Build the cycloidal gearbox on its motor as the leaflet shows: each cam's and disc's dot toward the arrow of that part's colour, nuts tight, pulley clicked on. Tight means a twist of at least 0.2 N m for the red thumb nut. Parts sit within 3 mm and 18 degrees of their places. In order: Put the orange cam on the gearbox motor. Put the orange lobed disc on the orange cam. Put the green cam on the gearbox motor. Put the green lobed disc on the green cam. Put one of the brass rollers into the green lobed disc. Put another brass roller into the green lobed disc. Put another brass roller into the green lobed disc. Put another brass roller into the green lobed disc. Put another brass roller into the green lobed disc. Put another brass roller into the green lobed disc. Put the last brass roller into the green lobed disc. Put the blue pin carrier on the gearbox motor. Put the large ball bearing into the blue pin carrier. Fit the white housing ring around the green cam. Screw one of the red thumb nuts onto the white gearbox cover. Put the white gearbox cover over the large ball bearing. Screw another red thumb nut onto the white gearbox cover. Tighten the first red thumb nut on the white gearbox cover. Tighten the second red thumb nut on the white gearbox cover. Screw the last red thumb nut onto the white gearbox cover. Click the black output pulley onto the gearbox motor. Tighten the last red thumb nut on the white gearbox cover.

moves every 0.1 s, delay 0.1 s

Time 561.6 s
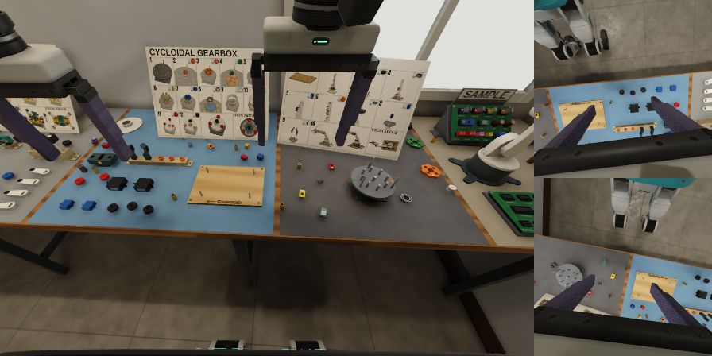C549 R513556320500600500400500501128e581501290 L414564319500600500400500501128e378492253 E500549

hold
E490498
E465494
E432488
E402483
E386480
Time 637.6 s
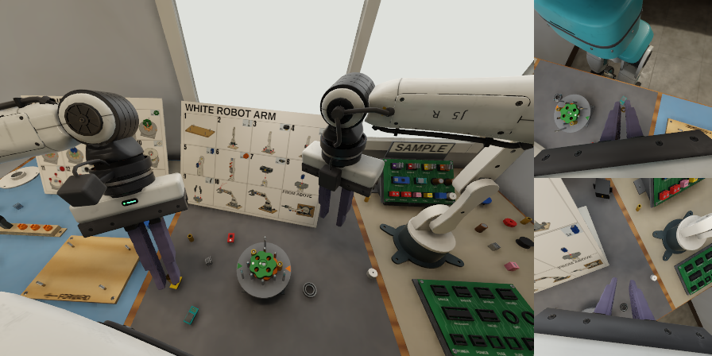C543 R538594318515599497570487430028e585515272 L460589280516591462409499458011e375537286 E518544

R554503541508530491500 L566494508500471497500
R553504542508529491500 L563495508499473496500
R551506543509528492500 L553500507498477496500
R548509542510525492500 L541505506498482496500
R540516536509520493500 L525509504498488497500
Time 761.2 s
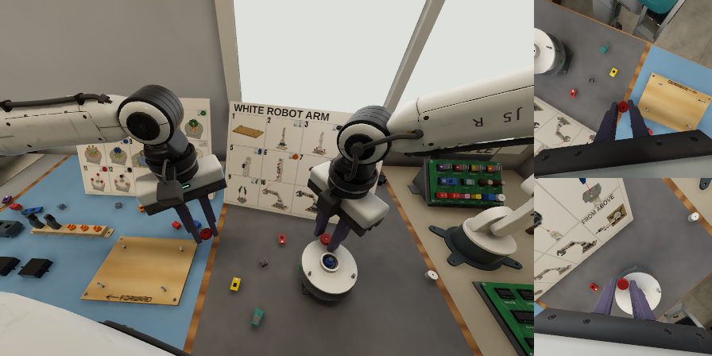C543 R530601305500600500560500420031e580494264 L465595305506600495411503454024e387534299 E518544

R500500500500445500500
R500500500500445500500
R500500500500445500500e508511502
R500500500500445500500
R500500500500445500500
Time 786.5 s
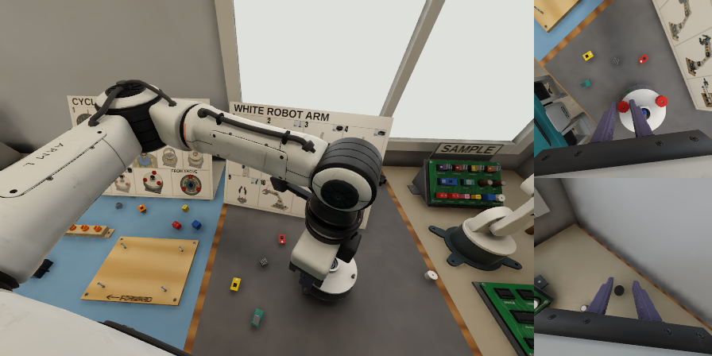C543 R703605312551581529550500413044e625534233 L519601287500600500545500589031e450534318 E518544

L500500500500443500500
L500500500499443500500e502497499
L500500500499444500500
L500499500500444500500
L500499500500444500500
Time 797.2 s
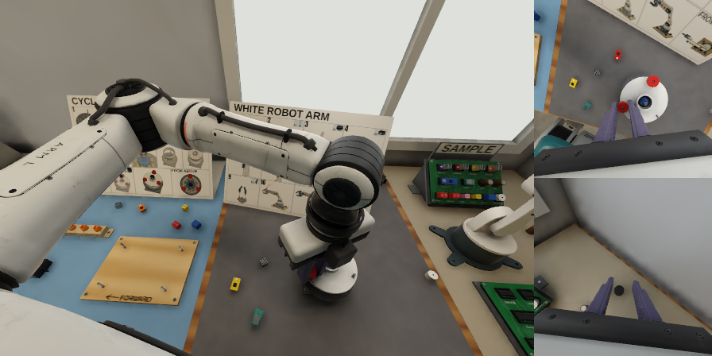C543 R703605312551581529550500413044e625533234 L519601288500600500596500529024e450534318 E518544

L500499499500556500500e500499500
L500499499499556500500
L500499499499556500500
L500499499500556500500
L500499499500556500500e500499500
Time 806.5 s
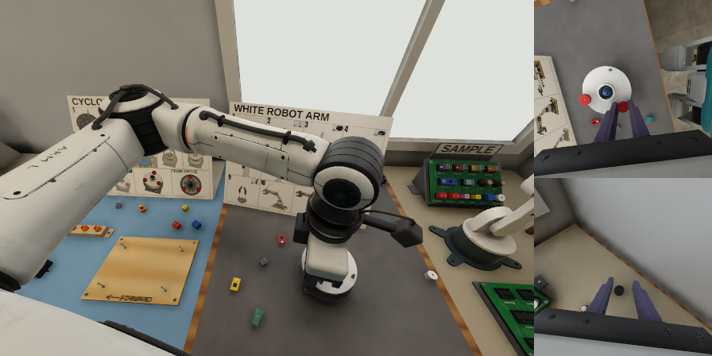C543 R703605312551581529550500413044e625534233 L519601287500600500477500403029e451535318 E518544

hold
hold
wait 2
L500492500
L499484500
L493479503500496499500
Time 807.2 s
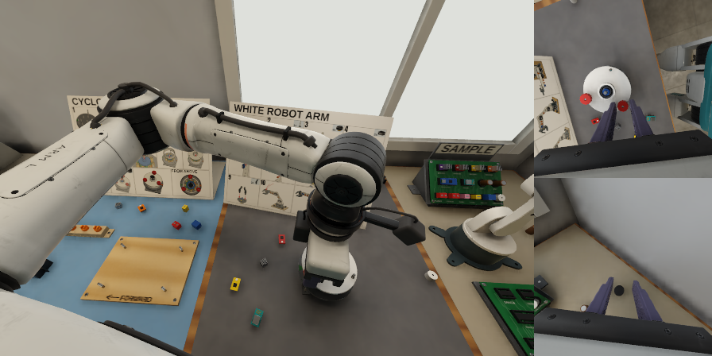C543 R703605312551581529550500413044e625534233 L519599287500600500477500403031e451535318 E518544

L484477508500489499510
L470480515500480498500e461488502
L457485521500472498500e444491500
L447490524499465497500e431497494
L442493525499462497500e427500486
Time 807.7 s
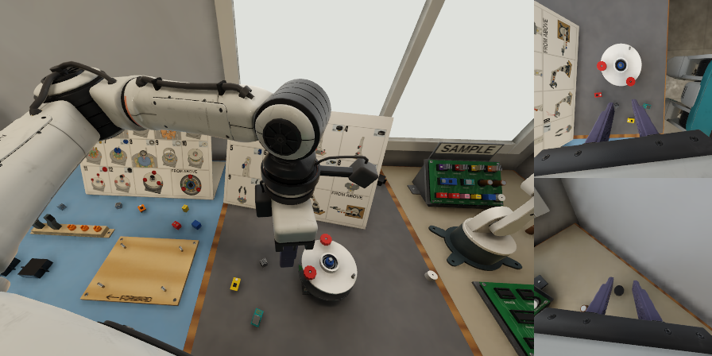C543 R703605312551581529550500413044e625534233 L503588295504600501512501401041e434529319 E518544

L439497523498462498500e426501477
L438500521498462499500
L437502519497461499500
L436504516497461499500
L435505514497462500500
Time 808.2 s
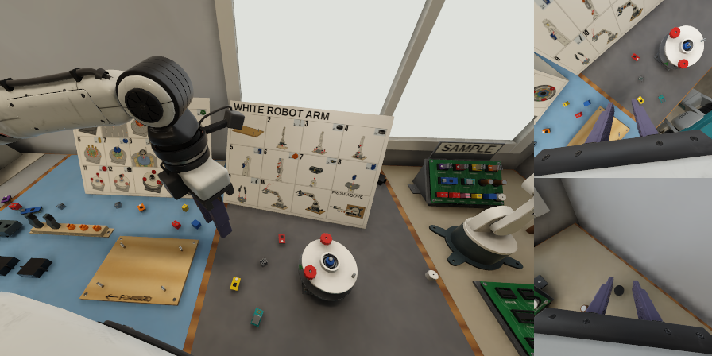C543 R703605312551581529550500413044e625534233 L470587307509600501576494435041e393531304 E518544

L434506512497462501500
L434507509497462501500
L434508507497462501500
L434508505497462501500
L434508503496462501500
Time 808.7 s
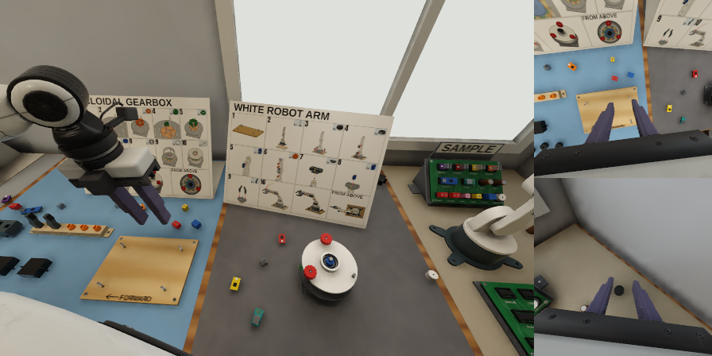C543 R703605312551581529550500413044e625534233 L433591312508600501600492503041e368535273 E518544

L434507501496461501500
Re501500500 L434507499497461502500e492502455
L434507497497461502500e496503461
L435507497497462502500e498501467
L435506496497462502500e500499473
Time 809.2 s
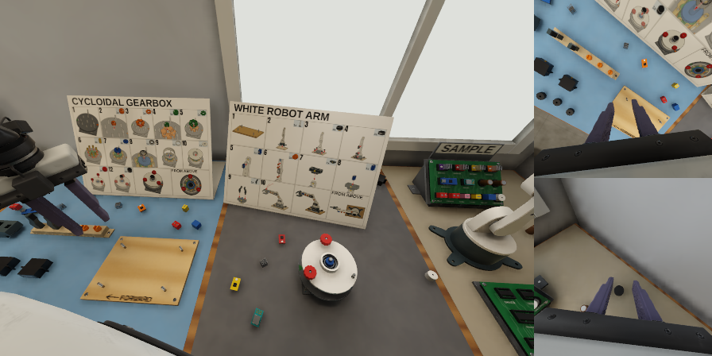C543 R703605312551581529550500413044e625534233 L397595312507600500571495571041e361536245 E518544

L435505495497461502500e500499478
L436504493497461502500e501498483
L436503493498462503500e501498488
L435502493498462503500e501498493
L436502493498461503500e500498499
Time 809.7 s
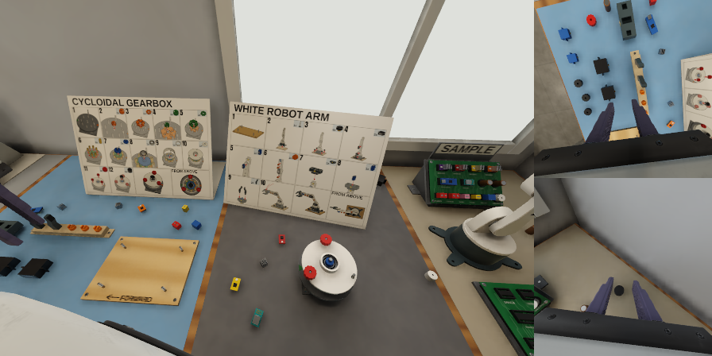C543 R703605312551581529550500413044e625534233 L361597308505600500504500600041e361535234 E518544

L436501492499461503500e500498502
L436501492499462503500e499499508
L436503492499462503500
L438506493500463503500
L445512494500468503500
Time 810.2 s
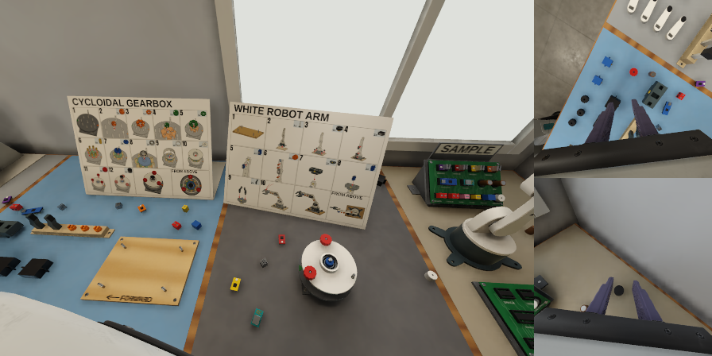C543 R703605312551581529550500413044e625535233 L326599303503600500435502576041e361535237 E518544

L457517496500474503500
L474518499500484502500
L488516500500493502500
L496509501
L499503502
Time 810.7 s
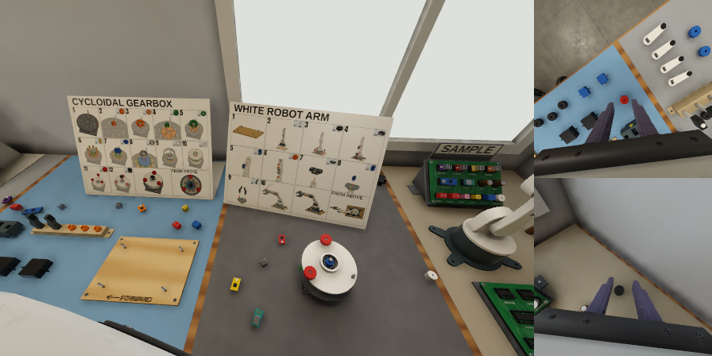C543 R703605312551581529550500413044e625535233 L310607301500600500413500549041e361535246 E518544

hold
L500500501
hold
hold
L500500500500496500500
L500501501500490500500
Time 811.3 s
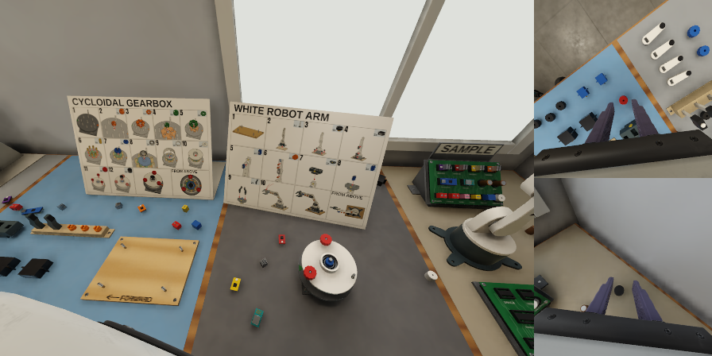C543 R703605312551581529550500413044e625535233 L310607301500600500413500550041e361536246 E518544

L500503501500482500500
L500505501500477500500
L500509501500476500500
L500514501500477500500
L500520501500483500500
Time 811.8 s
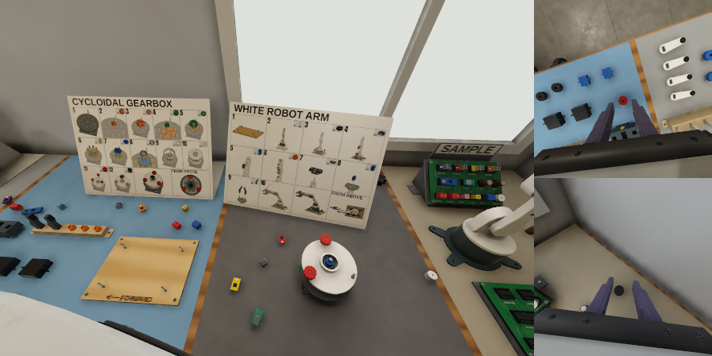C543 R703605312551581529550500413044e625535233 L310610302500600500402500518041e361536247 E518544

L500523500500490500500
L500520500
L500514501500499500460
L500507500
hold
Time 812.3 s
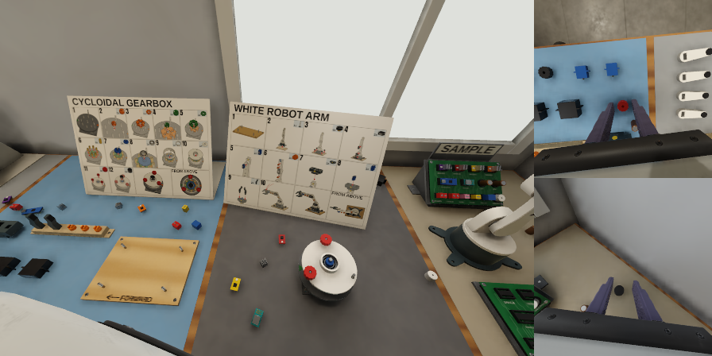C543 R703605312551581529550500413044e625535233 L310620302500600499400500500041e362537250 E518544

hold
hold
hold
hold
hold
L500492500
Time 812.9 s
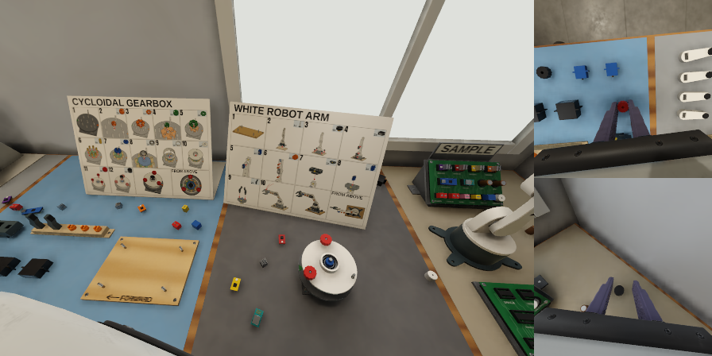C543 R703605312551581529550500413044e625535233 L310621302500600500400500500024e361537250 E518544

L501483501
L503472500
L506464501500499499500e499497491
L517464501500498498500
L530469501499497497500
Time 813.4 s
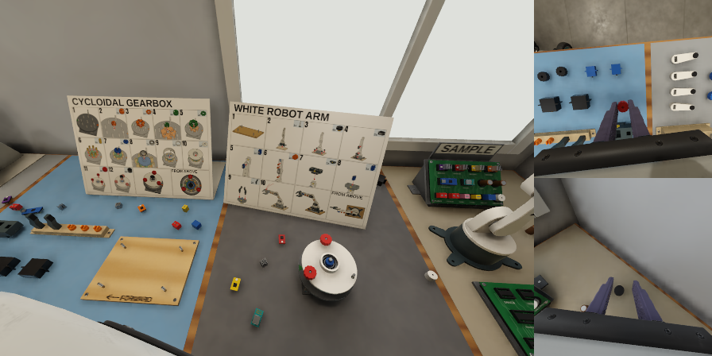C543 R703605312551581529550500413044e625534233 L312607302500600500400500499024e361536246 E518544

L545478501497496495500
L557486503497494494500
L564494503497493494500
L567499502497493494500e501502486
L568502503497493494500e500506491
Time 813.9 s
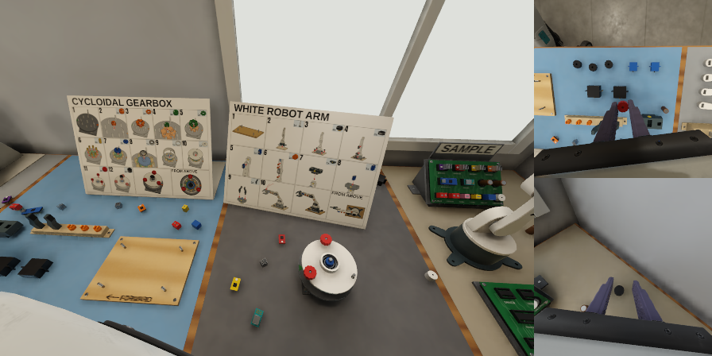C543 R703605312551581529550500413044e625534233 L340598303507600496401507488024e361534236 E518544

L568502503497493495500
L568501503497494496500
L567499502497494497500
L567496502498494497500
L567495502498494498500e499502515
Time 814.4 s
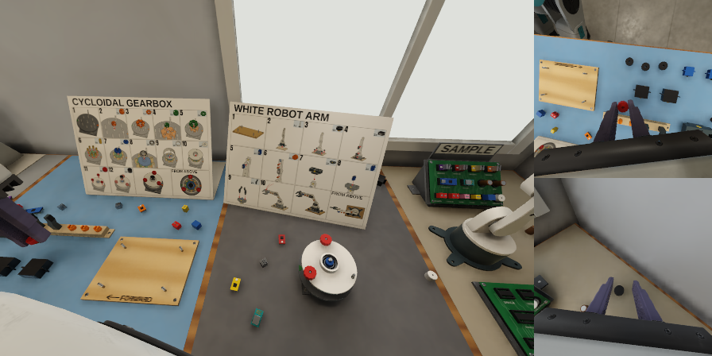C543 R703605312551581529550500413044e625535233 L376598304512599493403510476024e361534234 E518544

L567493502498494498500e499504521
L566491502498494499500e500503528
L566490501498494499500
L566490501498495499500
L566490500499495499500
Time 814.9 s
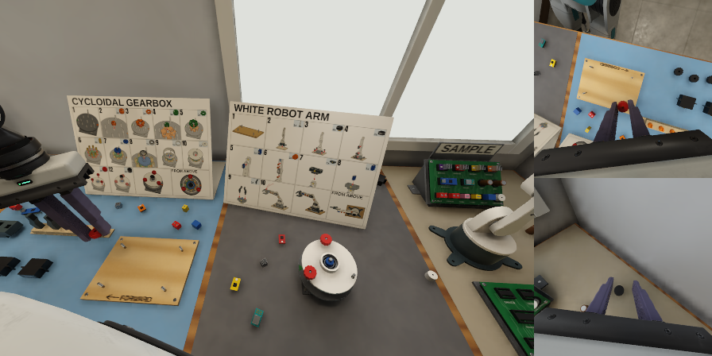C543 R703605312551581529550500413044e625534233 L412593305513599491407509465024e361535247 E518544

L565490499499494499500
L566489498499494498500
L566490497499495498500
L566491496499495499500
L566492495500495500500e538495560
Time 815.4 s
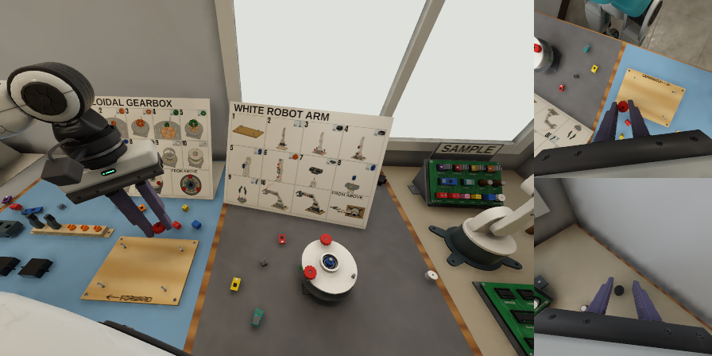C543 R703605312551581529550500413044e625534233 L447587304514599492411509456024e369535275 E518544

L566494493500495500500e544492557
L565495492500495500500e553490553
L565497491500495500500e558491547
L565499490501495501500
L564500488501494502500
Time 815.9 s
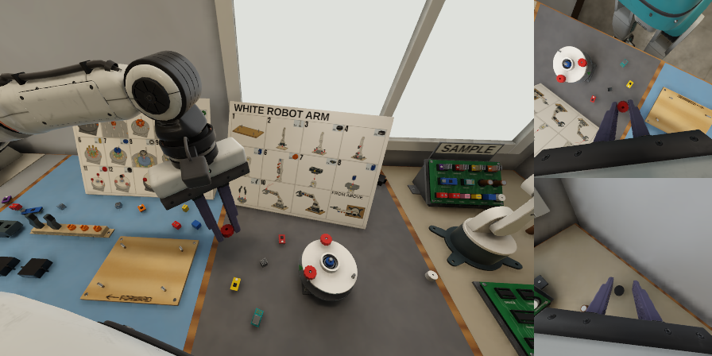C543 R703605312551581529550500413044e626534233 L482584300512599493415507447024e396530306 E518544

L563501487501494503500
L563504486502495503500
L563506486502495503500
L562507486502495503500
L560509485502495503500e569494493
